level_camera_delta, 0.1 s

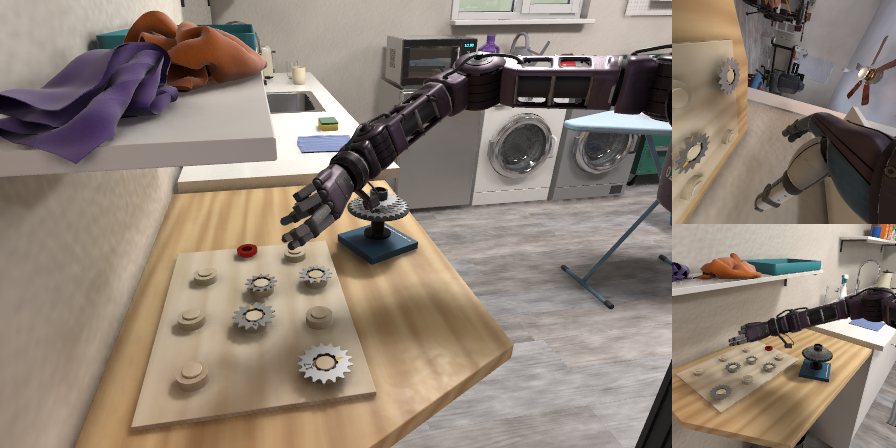R -68 289 577, -86 46 -23, 18 -14 -97, 79, tips 12 -6 104, 20 85 105, 6 85 105, -9 34 56, -18 33 50. Base. Camera 1335, 0 44 90, 100 0 0

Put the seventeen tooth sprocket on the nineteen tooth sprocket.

R484551475480541458499t500500500m500500500r500500500l500500500 B500500500
